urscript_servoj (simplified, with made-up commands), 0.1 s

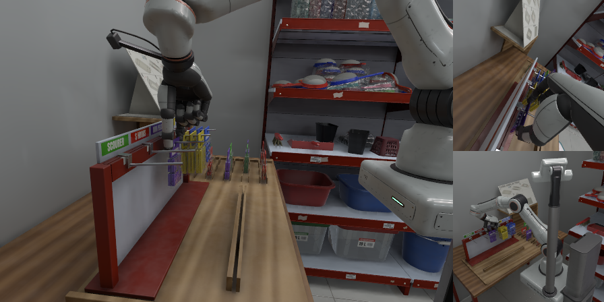R joints -16 37 77 -65 93 92, 707 46 230, 7 -1 -100, -1 -100 1, 43, tips 21 23 177, 21 110 178, 9 64 89, -15 61 80, -31 59 73. Torso joints 588. Base. Camera 518 644 356, 9 -97 -24, -99 -10 4
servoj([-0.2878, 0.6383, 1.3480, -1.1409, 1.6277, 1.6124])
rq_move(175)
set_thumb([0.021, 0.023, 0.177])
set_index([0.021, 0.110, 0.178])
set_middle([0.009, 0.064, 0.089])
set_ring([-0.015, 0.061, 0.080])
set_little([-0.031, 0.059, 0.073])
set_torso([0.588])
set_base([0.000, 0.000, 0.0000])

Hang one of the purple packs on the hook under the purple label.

servoj([-0.2880, 0.6378, 1.3491, -1.1408, 1.6274, 1.6131])
rq_move(173)
set_thumb([0.021, 0.022, 0.177])
set_index([0.021, 0.111, 0.178])
set_ring([-0.015, 0.061, 0.079])
set_little([-0.030, 0.059, 0.073])
set_base([0.000, 0.000, -0.0001])
